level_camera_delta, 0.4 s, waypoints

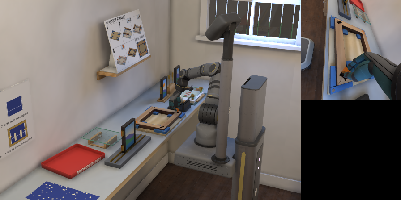R 164 1039 2495, 23 97 6, -92 24 -31, 6, tips 13 30 105, 18 49 106, 3 50 105. Base. Camera 1102, 0 37 93, 100 0 0

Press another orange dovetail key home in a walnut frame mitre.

R505506507501496499494t501509497i499494498m500497499 B500500500
